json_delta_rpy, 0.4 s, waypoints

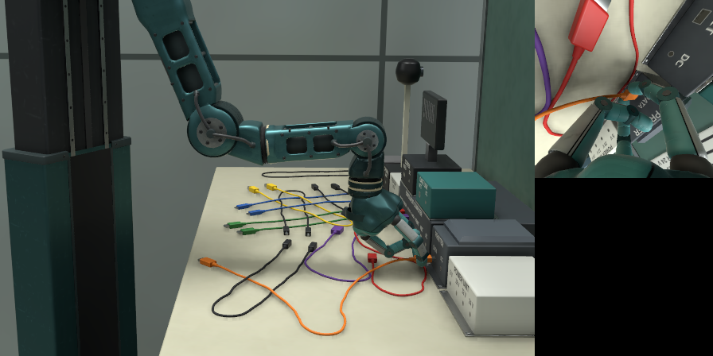R 508 211 23, 55 34 -77, 66 40 64, 25, tips 0 30 107, 14 8 151, -14 8 151. Base. Camera 953 -1044 480, -50 83 -23, 86 52 1

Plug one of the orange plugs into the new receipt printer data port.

{"arm": {"position": {"x": 13.6, "y": 8.2, "z": 0.7}, "grip": 0.06, "thumb": {"thumb_x": 0.0, "thumb_y": -0.2, "thumb_z": -0.8}, "index": {"index_x": -14.8, "index_y": -8.9, "index_z": -8.7}, "middle": {"middle_x": 14.8, "middle_y": -8.9, "middle_z": -8.8}}, "base": {"forward": -0.1, "left": 0.0, "turn_left": 0.0}}
